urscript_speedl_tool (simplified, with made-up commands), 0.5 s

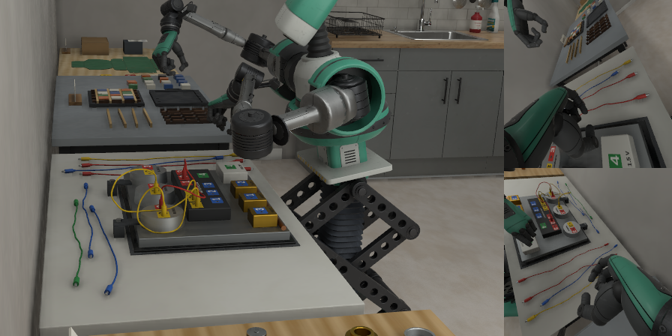R -213 415 2361, 43 90 -4, -59 24 -78, 11, tips 17 28 107, 17 66 108, 6 43 74, -10 40 66, -21 39 60. L -58 540 2124, -10 99 2, 55 7 -83, 11, tips 17 -28 106, 17 -66 108, 6 -43 74, -10 -40 66, -22 -39 60. Base. Camera 680, 1 29 96, 100 -4 0

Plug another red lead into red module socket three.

right: speedl(in_tool([0.000, 0.000, 0.000, 0.00, 0.00, 0.00]), a=5)
right: rq_move(225)
right: set_thumb([0.000, 0.000, 0.000])
right: set_index([0.000, 0.000, 0.000])
right: set_middle([0.000, 0.000, 0.000])
right: set_ring([0.000, 0.000, 0.000])
right: set_little([0.000, 0.000, 0.000])
left: speedl(in_tool([0.170, -0.078, 0.152, -0.27, 1.05, 0.56]), a=5)
left: rq_move(225)
left: set_thumb([0.000, 0.000, 0.000])
left: set_index([0.000, 0.000, 0.000])
left: set_middle([0.000, 0.000, 0.000])
left: set_ring([0.000, 0.000, 0.000])
left: set_little([0.000, 0.000, 0.000])
set_base([0.000, 0.000, 0.000])
